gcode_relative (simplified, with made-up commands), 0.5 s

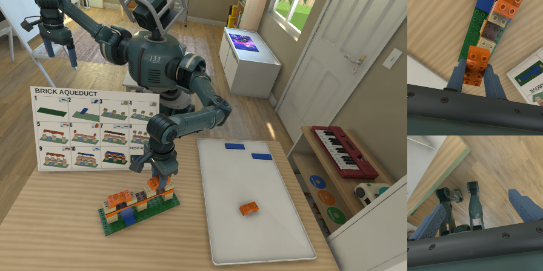R 359 -211 1076, 0 0 -100, 0 -100 0, 110. L 562 382 951, 0 -1 -100, -43 -90 1, 31. Base. Camera 923 599 1526, -72 -22 -66, -42 89 17

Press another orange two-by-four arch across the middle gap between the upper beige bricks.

T2 G91 G1 X29.3 Y-36.2 Z-8.7 A-0.2 B-0.1 C-6.9 S0.7
